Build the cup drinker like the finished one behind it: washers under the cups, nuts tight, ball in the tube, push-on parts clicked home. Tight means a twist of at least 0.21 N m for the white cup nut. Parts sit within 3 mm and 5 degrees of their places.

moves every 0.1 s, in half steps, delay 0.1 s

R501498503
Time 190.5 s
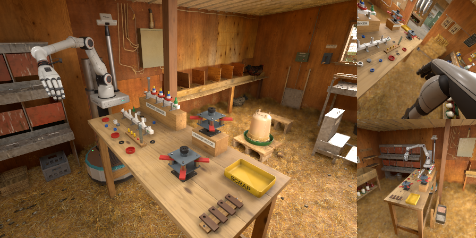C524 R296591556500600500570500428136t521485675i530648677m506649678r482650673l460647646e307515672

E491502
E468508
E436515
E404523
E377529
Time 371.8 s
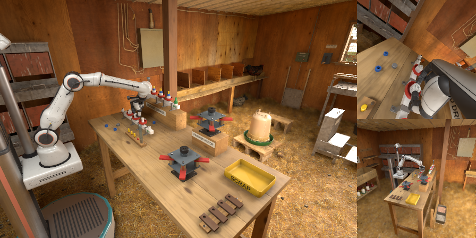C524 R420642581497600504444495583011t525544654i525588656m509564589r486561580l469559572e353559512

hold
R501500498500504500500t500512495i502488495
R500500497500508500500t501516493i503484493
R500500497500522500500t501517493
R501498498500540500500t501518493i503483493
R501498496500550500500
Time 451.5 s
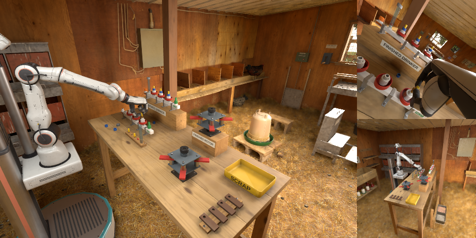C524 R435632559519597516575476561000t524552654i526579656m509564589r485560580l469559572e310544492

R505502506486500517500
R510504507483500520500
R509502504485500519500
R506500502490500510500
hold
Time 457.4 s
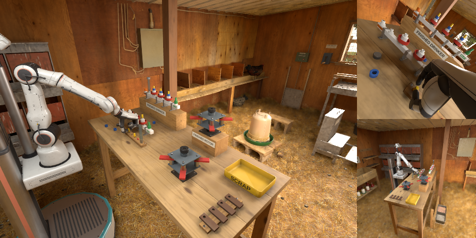C524 R413658548503600504558495581006t525547653i525587655m508562604r486557592l470556583e309544492

Rt500498501i500501501m500500503r500500502
Rt500501500i500497500m500500499r500501499l500500499
Rt500509497i501491497m500500495r500500496l501501496
Rt499501501i499500501m500500502r500500502l501500502
Ri500502501
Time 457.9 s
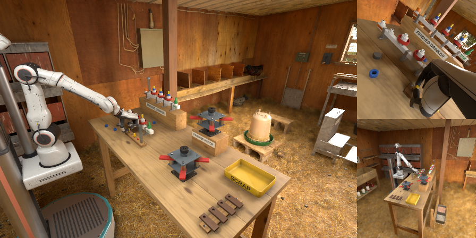C524 R413658548504600504558495581000t525552653i526582655m509561600r486557590l470556581e309544492

Rt501503499i501497499m500501501r500501500l500500501
Rt501508497i501492497m500500495r500500496l500500496
Rt501510496i501491496r500500496l501501496
Rt501510496i501491496m500500495r500500496l501501496
Rm500500496r500500496l501501497
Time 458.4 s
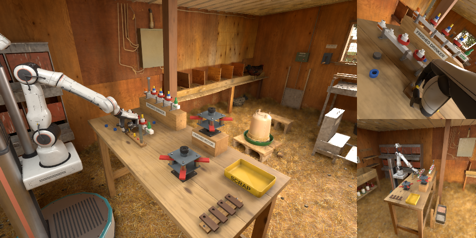C524 R413658548503600504558495581000t525553654i526581655m509561599r486557589l470556580e309544492

Ri501492497m500500496r500501496l500501497
Rm500500496r500501496l500501497
Rm500500496r500501496l500501497
R500496500m500500496r499501496l500501497
R500484500
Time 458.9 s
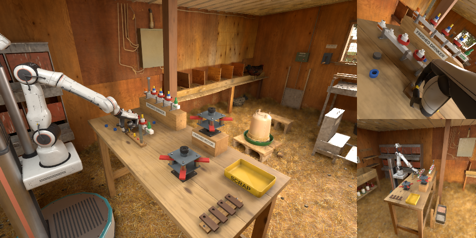C524 R413658548503600504558495581000t524552654i526580655m509562592r486558583l469558575e309544492

R500468503m500502498r499502498l500501498
R502452514500502500500
R505444528502506501500t501511495i501491496m500502499r500502498
R508438547500512500500
R513434565500516500500
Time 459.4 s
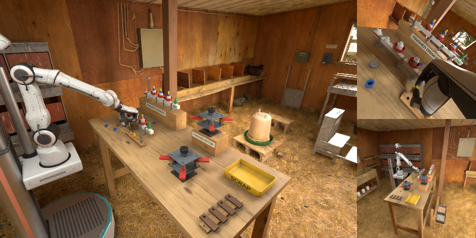C524 R413648552504600505560494580000t524553654i526580655m509564590r485560580l469560573e305544490

R514434574500518500500
R513438575500518500500
R513442575501518498500
R512452567503516500500
R509468550503512500500
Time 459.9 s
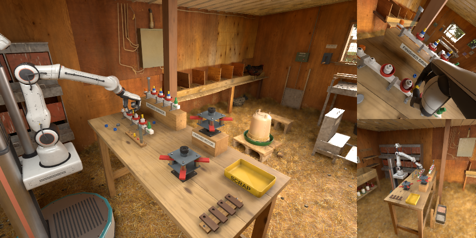C524 R418630573504600503574495568000t524553654i526580655m509564589r486561580l469560572e308544491

R506484533501508498500
R503496519
R501504508
R499504502502502501500
hold
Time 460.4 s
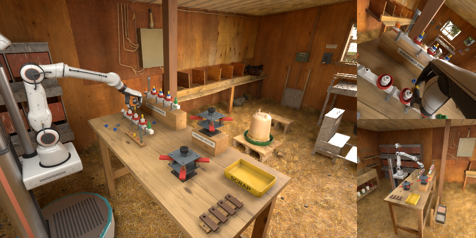C524 R419628580504600503577495563000t524553654i526580655m509564589r486561580l469560572e312544494

hold
hold
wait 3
R501500496506500492500
R503502492509500487500
R503504492510500490500
